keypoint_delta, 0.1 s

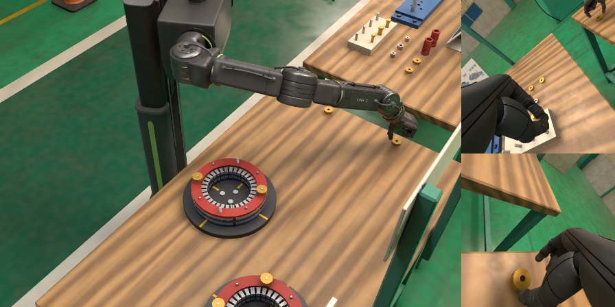R 522 1132 1154, 0 100 0, 98 0 17, 29, tips 13 11 104, 13 67 106, 5 37 62, -8 34 55, -17 33 50. L 354 934 1649, 0 100 0, -88 1 47, 0, tips 12 -33 103, 16 -42 105, 5 -37 57, -8 -34 51, -18 -34 46. Base. Camera 1172, -1 72 69, 100 1 0

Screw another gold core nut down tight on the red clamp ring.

R499500500504500500495500498t500500500m500499500r500500500l500500500 L500500500500500500500500500t500496499i500499499m500500501r500500500l500500500 B500500500
